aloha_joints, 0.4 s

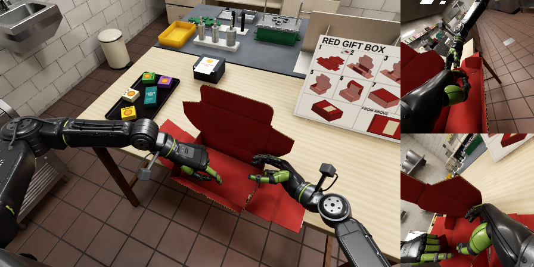R joints 52 56 -66 92 134 -30 29, 519 -124 950, -16 97 -16, 94 10 -33, 61, tips 15 8 124, 24 85 126, 7 83 125, -10 40 66, -21 39 60. L joints 78 42 -88 109 85 -40 -9, 444 16 922, 7 -17 -98, -28 94 -19, 0, tips 32 -78 94, 28 -104 123, 6 -40 64, -10 -37 59, -22 -38 55. Torso joints 405. Base. Camera 143 -158 1549, 56 31 -77, 42 -91 -5
[1.359, 0.725, -1.530, 1.898, 1.488, -0.699, -0.162, 0.00, 0.032, -0.078, 0.094, 0.028, -0.104, 0.123, 0.006, -0.040, 0.064, -0.010, -0.037, 0.059, -0.022, -0.038, 0.055, 0.903, 0.972, -1.153, 1.610, 2.335, -0.529, 0.501, 0.63, 0.015, 0.008, 0.124, 0.024, 0.085, 0.126, 0.007, 0.083, 0.125, -0.010, 0.040, 0.066, -0.021, 0.039, 0.060, 0.405, 0.000, 0.000, 0.000]

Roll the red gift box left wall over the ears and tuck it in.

[1.027, 0.762, -1.424, 2.261, 0.622, -0.728, 0.592, 0.00, 0.033, -0.078, 0.094, 0.029, -0.110, 0.121, 0.006, -0.041, 0.065, -0.010, -0.037, 0.059, -0.022, -0.038, 0.055, 0.889, 0.955, -1.162, 1.576, 2.352, -0.560, 0.506, 0.68, 0.015, 0.008, 0.124, 0.024, 0.085, 0.125, -0.003, 0.092, 0.125, -0.010, 0.040, 0.065, -0.021, 0.039, 0.060, 0.405, 0.000, 0.000, 0.000]
